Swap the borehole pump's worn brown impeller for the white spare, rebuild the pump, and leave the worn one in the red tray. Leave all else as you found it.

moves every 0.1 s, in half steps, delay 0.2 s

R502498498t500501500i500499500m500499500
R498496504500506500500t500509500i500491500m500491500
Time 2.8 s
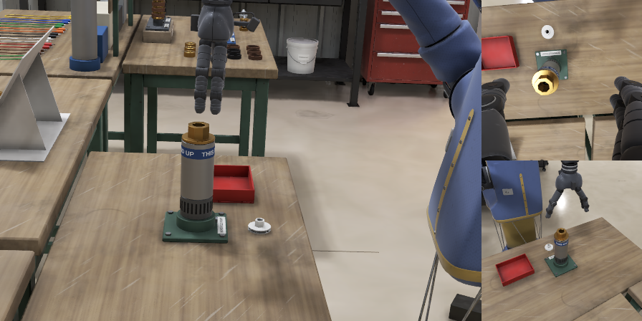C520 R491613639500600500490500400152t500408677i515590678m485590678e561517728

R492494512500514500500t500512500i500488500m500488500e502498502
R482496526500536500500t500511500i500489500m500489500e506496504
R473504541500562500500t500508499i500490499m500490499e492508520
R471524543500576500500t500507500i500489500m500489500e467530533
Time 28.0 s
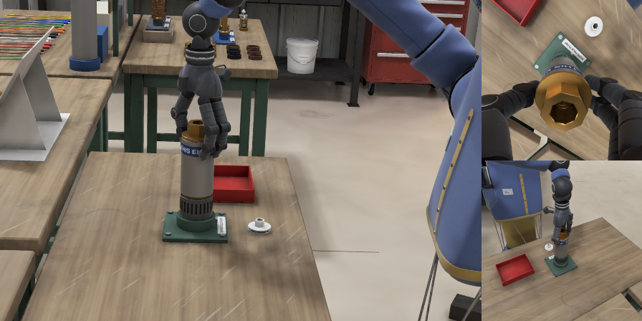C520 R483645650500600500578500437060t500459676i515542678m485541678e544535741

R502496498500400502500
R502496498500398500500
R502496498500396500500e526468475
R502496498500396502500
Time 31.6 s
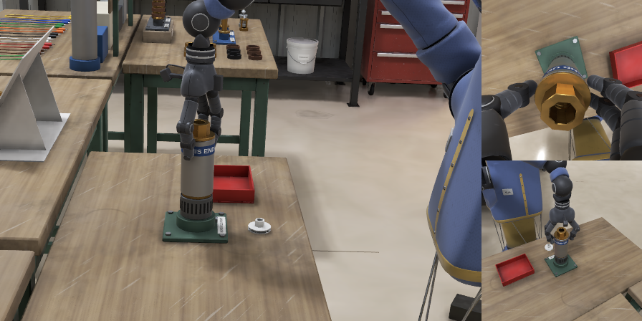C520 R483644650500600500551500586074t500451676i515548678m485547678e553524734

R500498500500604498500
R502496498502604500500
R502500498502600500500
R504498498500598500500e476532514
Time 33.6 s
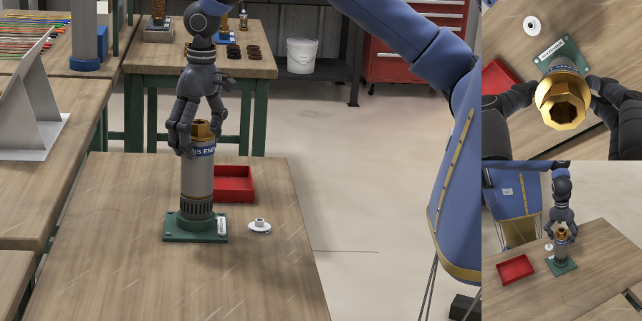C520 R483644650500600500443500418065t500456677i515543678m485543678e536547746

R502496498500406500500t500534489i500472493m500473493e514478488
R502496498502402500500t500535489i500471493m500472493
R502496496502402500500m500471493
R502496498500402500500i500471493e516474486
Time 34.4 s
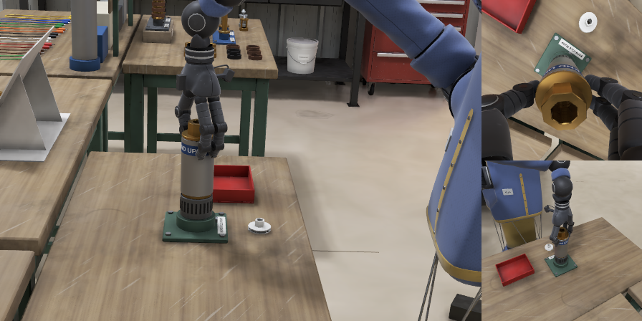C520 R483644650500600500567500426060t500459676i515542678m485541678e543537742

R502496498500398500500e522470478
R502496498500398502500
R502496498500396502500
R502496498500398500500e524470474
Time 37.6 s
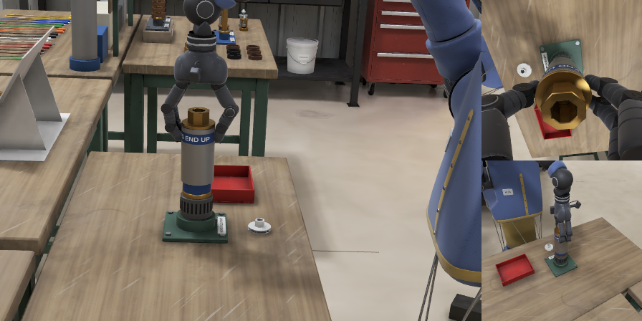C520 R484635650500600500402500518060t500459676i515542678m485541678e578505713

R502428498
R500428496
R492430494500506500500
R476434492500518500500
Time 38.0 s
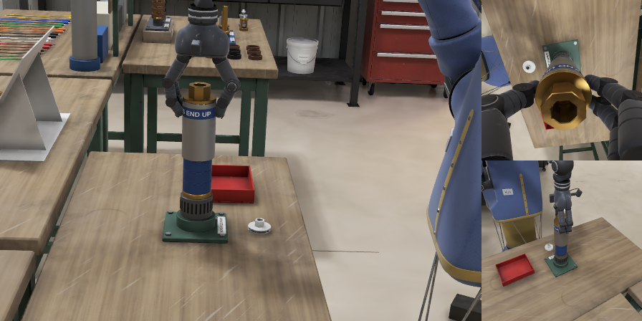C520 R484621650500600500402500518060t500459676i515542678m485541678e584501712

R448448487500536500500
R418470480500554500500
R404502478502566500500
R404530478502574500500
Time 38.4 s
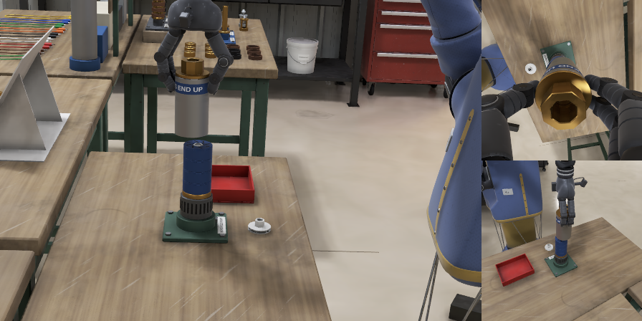C520 R475609648501600499407501537060t500459676i515542678m485541678e579505708

R418554478500580502500
R434572485500582504500
R448584489502584504500
R460592491502584502500
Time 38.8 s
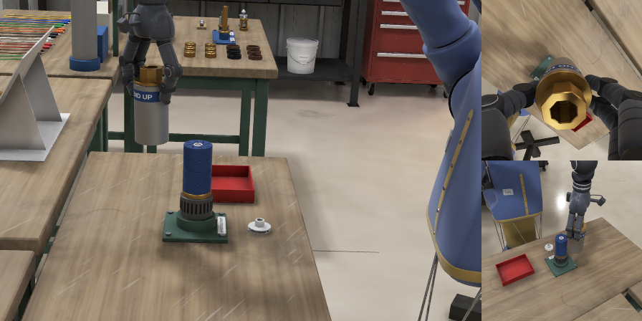C520 R455619644501600499442501581060t500459676i515542678m485541678e560520703

R472600489500582502500
R480604494500580502500e418586524
R486600498500572502500e423586527
R492596498500562502500e438578521
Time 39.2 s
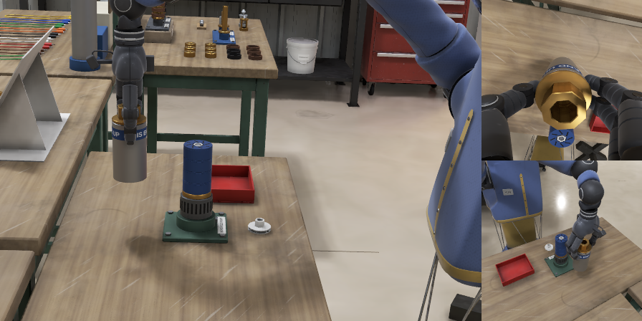C520 R446641642501600500501500600060t500459676i515542678m485541678e543536706

R498578498500548500500e454564513
R504556496500532500500e466548507
R504532498502516502500e478532504
R504520498e486522498
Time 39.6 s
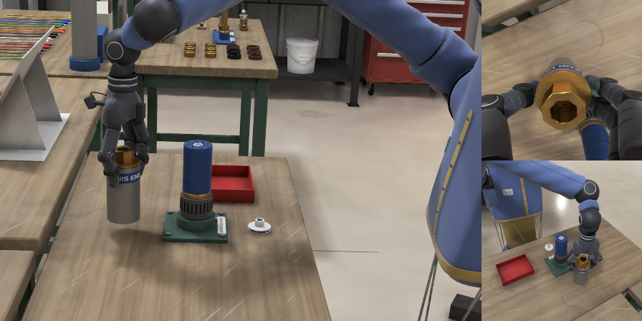C520 R444662642501600500542500591060t500459676i515542678m485541678e533549711

R502508498500500500500e492514494
Re494510494
R502494500500500500500
hold
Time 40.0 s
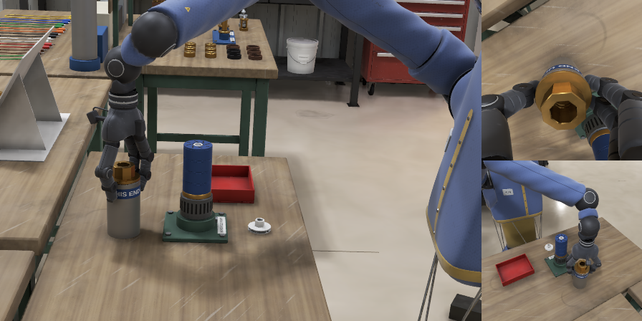C520 R444667642500600500546500589060t500459676i515542678m485541678e531552711

Rt500533490i500473493m500474494
R502500500t500516497i500487498m500487498
Rt500499500i500500501m500500501
R502498500t500499500i500502500m500502500
Rt500498500i500503500m500503500
Rt500498500i500504500m500504500
Rt500494500i500506500m500506500
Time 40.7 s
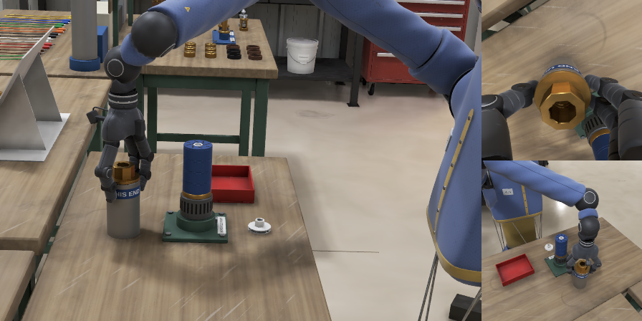C520 R444667642500600500546500589065t500456677i515543678m485543678e531552711

R502490498t500494500i500504500
R502476498t500496500i500502500m500503500
R502456498t500499500
R502438498
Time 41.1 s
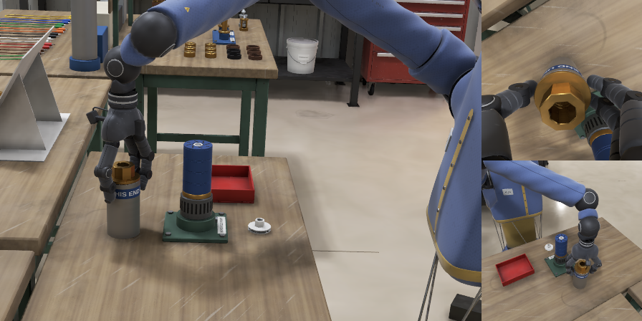C520 R444666642500600500546500589075t500450677i515548678m485548678e532551711

R504424498
R504418498500504500500t500501500i500499500m500499500
R520420500500512500500t500503500i500497500m500497500
R542422507500524500500t500511499i500491499m500491499
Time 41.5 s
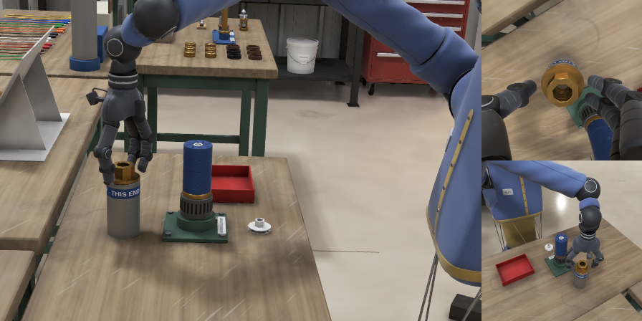C520 R445653642500600500547500588076t500450677i515548678m485548678e537544709

R566430513500534500500t500505499i500496499m500496499
R586444518500540498500t500499500i500501500m500501500e529460559
R598462520500542498500
R602478518500544498500
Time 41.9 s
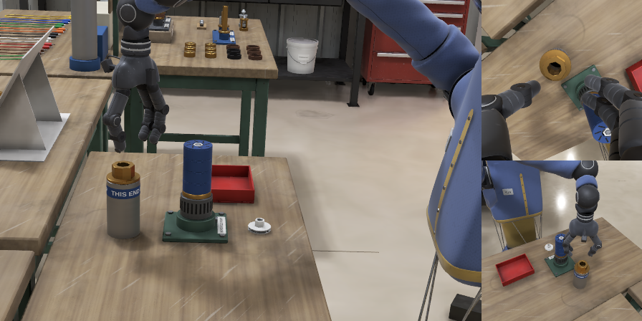C520 R455637644499600499564501577063t500457676i515543678m485542678e544534720

R598496518502540498500
R590512516502534498500
R568522509500524496500
R538524505500514496500
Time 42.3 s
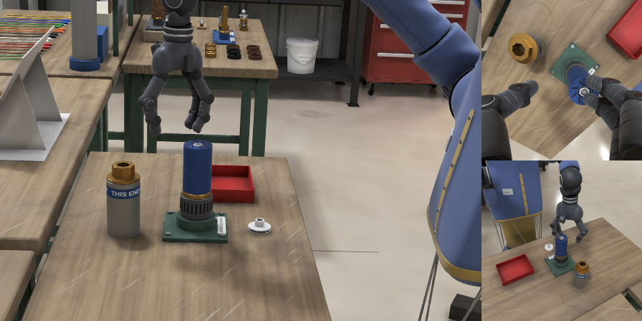C520 R476634648498600500584501555071t500453676i515546678m485546678e547531737

R516520500
R506508498500502498500
hold
R502498498
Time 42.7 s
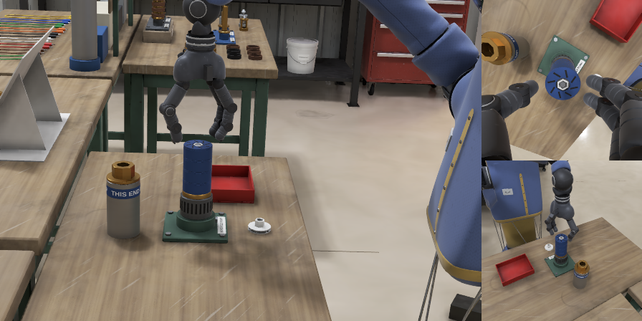C520 R483638650500600500589500546071t500453676i515546678m485546678e546533741

hold
R502508498
R502522498500496500500
R500538498500492500500
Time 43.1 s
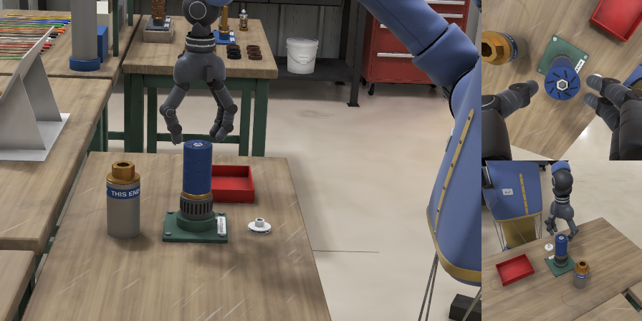C520 R483638650500600500589500546071t500453676i515546678m485546678e545534741

R500552498500488500500t500501500i500499500m500499500e482522498
R502550496500490500500t500505500i500495500m500495500
R502534496500494502500
R502516498t500505500i500495500m500495500
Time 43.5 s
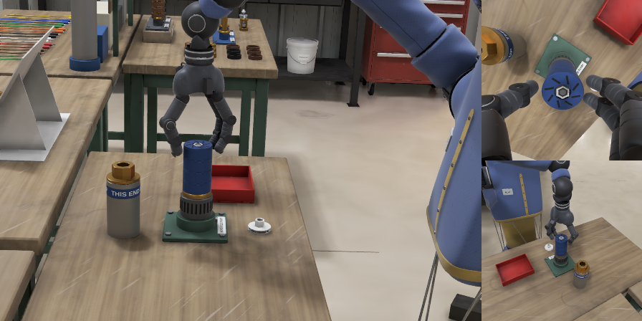C520 R483648650501600500585499552070t500453676i515546678m485546678e542538741

Rt500505500i500495500m500495500
R502498498t500505500i500495500m500495500
Rt500505500i500495500m500495500
Rt500499500i500495500m500500499
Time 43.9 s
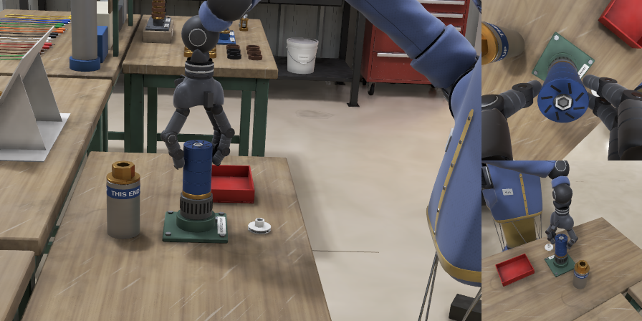C520 R483651650500600500585500553058t500459676i515540678m485540678e541539741

R502490498t500503499i500498499m500497499
R502478498t500508499i500495499m500494499
R502464498t500514497i500492498m500491499
R502450498
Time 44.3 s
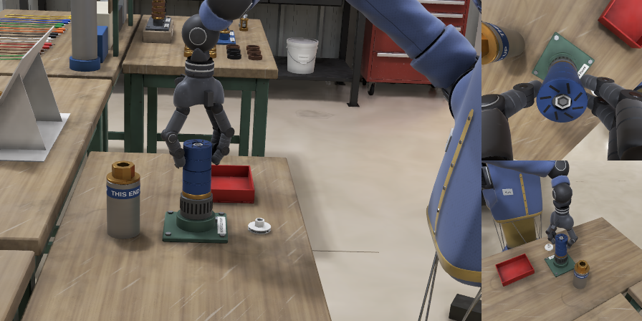C520 R483650650500600500585500553055t500460676i515538678m485538678e542538741

R502442498t500513497i500490498m500490498
R502440496
R508448486
R517456470
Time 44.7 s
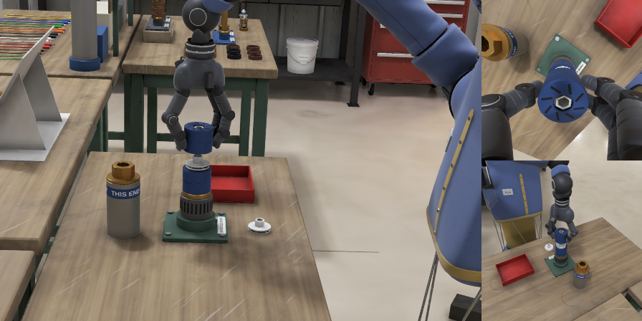C520 R483639650500600499585500553053t500462676i515537678m485538678e546533741

R529480449
R537510431e491504454
R542536421
R541552423
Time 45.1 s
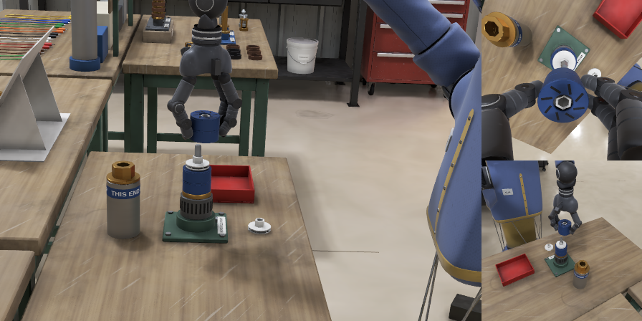C520 R488635640500600500585500553053t500462676i515537678m485538678e547530733

R541564431
R537570437
R533576441
R531582445e465546459
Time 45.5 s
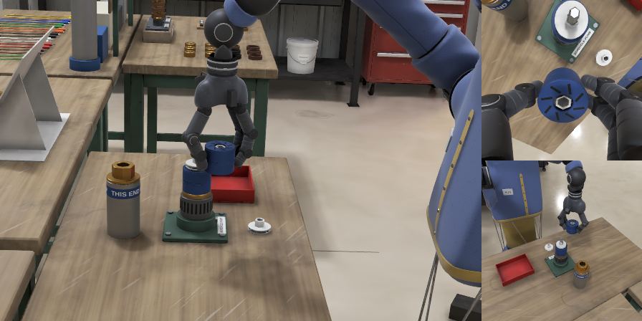C520 R496648625500600500585500553053t500462676i515537678m485538678e541537724

R525586454500500500500
R523592462
R519594472
R512592480
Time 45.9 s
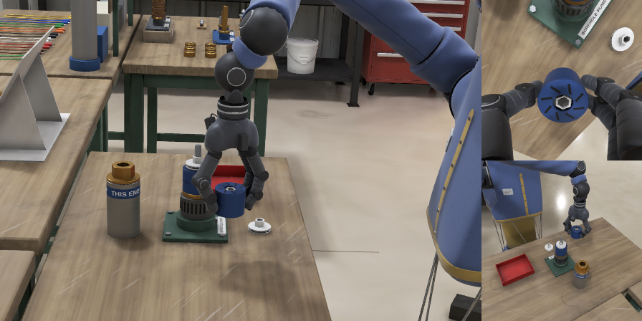C520 R502668614500600501585500553053t500462676i515537678m485538678e534548715

R508576488
R506558494e480536490
R502536498e488522494
R502524498e492516498
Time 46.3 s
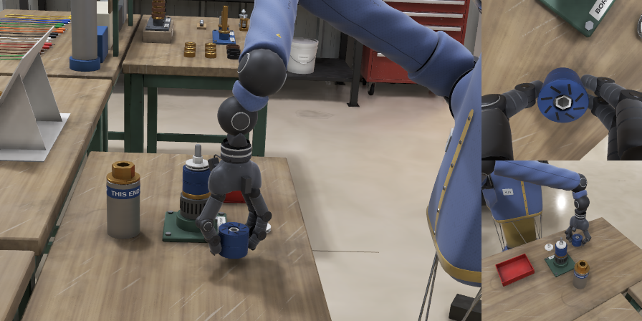C520 R503685612500600500585500553053t500462676i515537678m485538678e528558711

R500512500
R502504500
hold
hold
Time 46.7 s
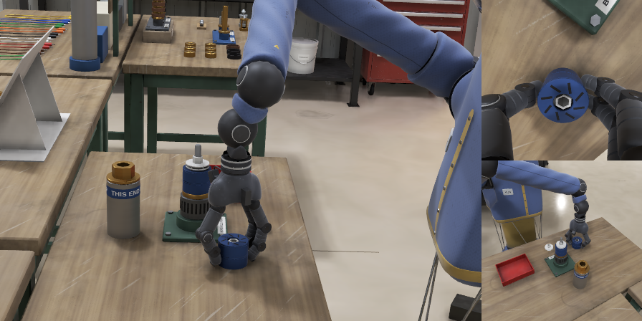C520 R504688611500600500585500553053t500462676i515537678m485538678e527560711

Rt500511498m500491499
R500500500t500505499i500496499m500496499
Rt500499500i500501500m500501500
R502498500t500498500i500502500m500501500
R502496500t500497500i500503500m500502500
R502486500t500497500i500504500m500504500
R502470500t500493500i500507500m500508500
R502448500m500506500
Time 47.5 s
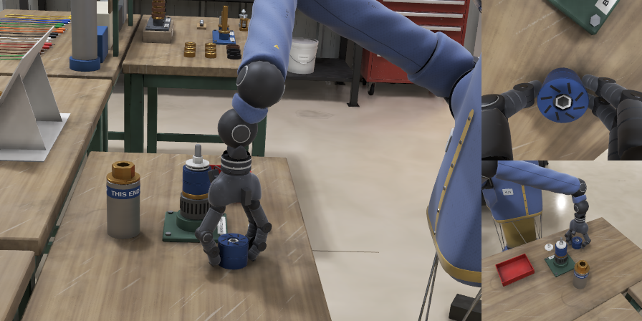C520 R503688611500600500585500553058t500459676i515540678m485540678e527559711

R500430500
R498416504
R494410514
R485410532e529450531
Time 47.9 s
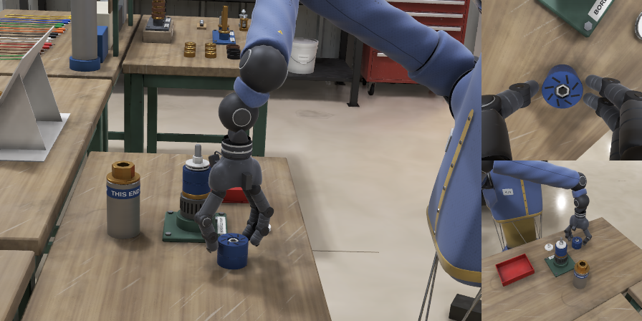C520 R503676612500600500585500553070t500453676i515546678m485546678e531551713

R475412548e531452539
R469420559e529458547
R465430567e525466550
R461440573e523472550
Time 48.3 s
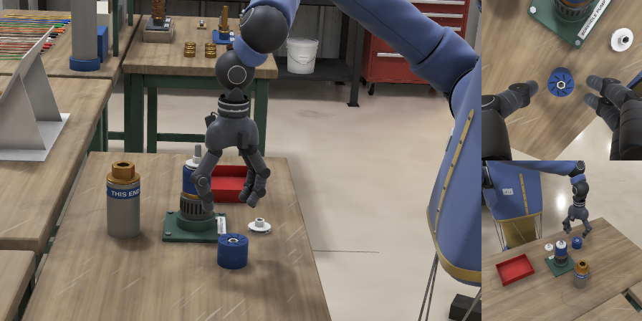C520 R499657620500600500585500553071t500453676i515546678m485546678e538541722

R459450577e521478550
R454464581e517486550
R456480581e511494548
R465508565e499506538
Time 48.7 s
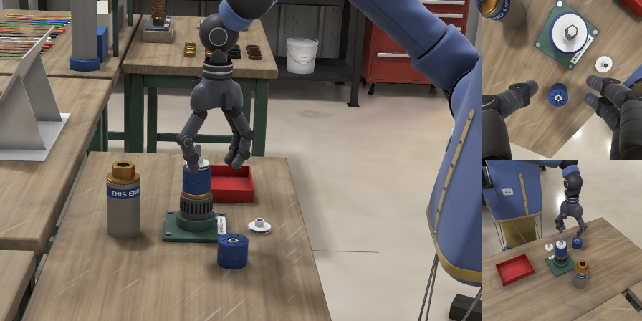C520 R490645637500600499585500553071t500453676i515546678m485546678e543535735

R477532544
R490552520
R498558504t500504500i500496500m500496500
R502548498t500505500i500495500m500495500
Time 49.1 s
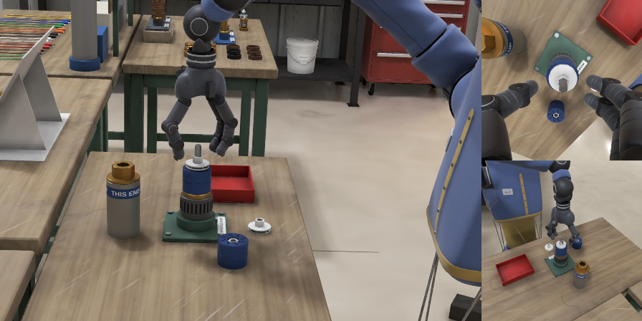C520 R483649650500600500585500553071t500453676i515546678m485546678e542538741

R502528498
R504512498t500505500i500495500m500495500
Rt500505500i500495500m500495500
Ri500495500
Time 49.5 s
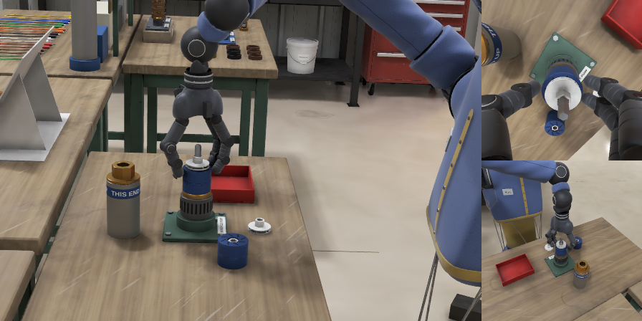C520 R483658650500600500585500553062t500457676i515542678m485542678e539542742

Rt500499500i500495500m500495500
Ri500495500m500501500
Rt500503500i500499500m500499500
Rt500509499i500497500m500497500
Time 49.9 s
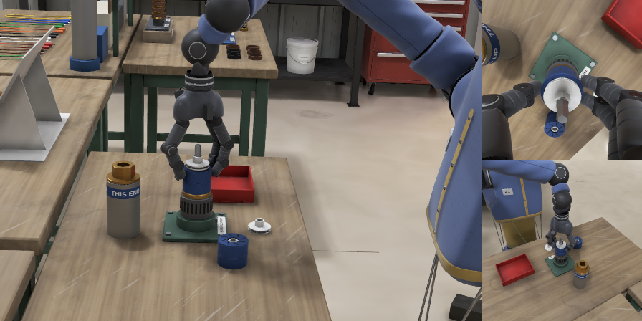C520 R483658650500600500585500553057t500458676i515536678m485538678e539542742

R500498496t500514498i500494499m500492499
Rt500513497i500492498m500491498
Rt500513497i500490498m500489498
hold
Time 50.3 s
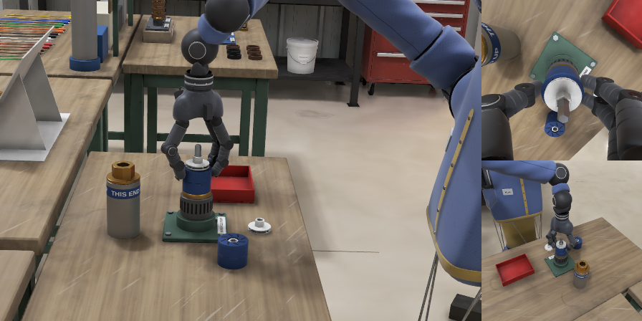C520 R482658650500600500585500553053t500462676i515537678m485539678e538542742

hold
R502484498
R502470498
R502454498
R504446498
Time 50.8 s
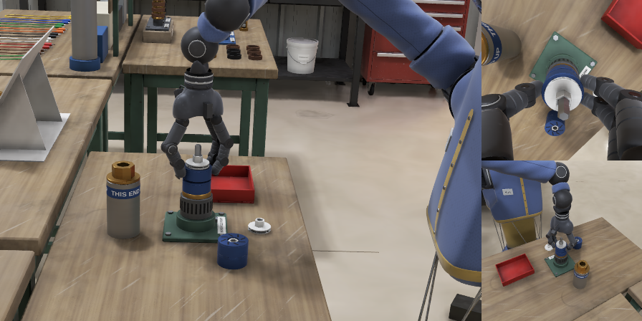C520 R482655650500600500585500553053t500462676i515537678m485539678e540541742

R502442498e522472492
R502442496e522472490
R502442496e520474490
R500442494
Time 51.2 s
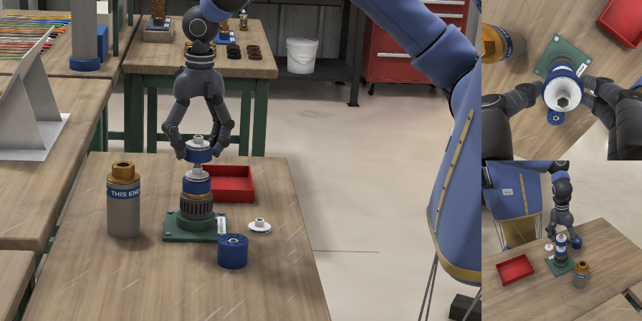C520 R483644650500600500585500553053t500462676i515537678m485539678e544535741

R496450478
R493464458
R487492432
R484518414
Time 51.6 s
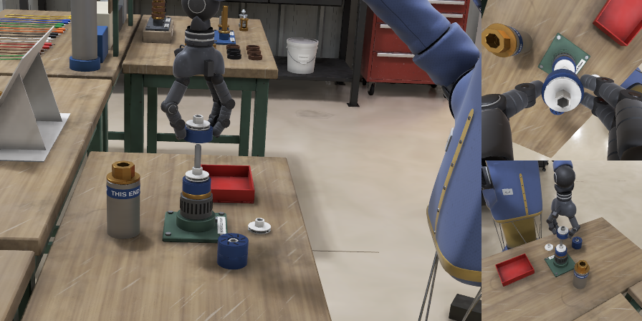C520 R482633645500600500585500553053t500462676i515537678m485539678e547530735

R482542410
R482554416
R486566420e467546429
R487572426
